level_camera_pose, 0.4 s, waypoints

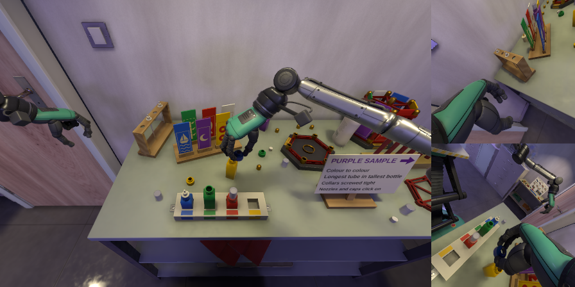R 67 371 338, 0 100 0, -96 0 -27, 21, tips 17 28 124, 24 63 125, 6 65 125, -10 43 56, -22 42 51. L -459 394 429, 0 100 1, -50 1 -86, 38, tips 15 -20 125, 23 -74 125, 6 -73 125, -10 -40 66, -21 -39 60. Base. Head 0 40. Camera 1361, 0 70 72, 100 0 0
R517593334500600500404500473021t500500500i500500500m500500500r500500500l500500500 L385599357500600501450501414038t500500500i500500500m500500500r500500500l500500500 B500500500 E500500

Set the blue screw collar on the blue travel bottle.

R505595330500600500416500446006t501523492i497489497m500490496r500499501 L385598357500600501449501414038m500500501r500500499
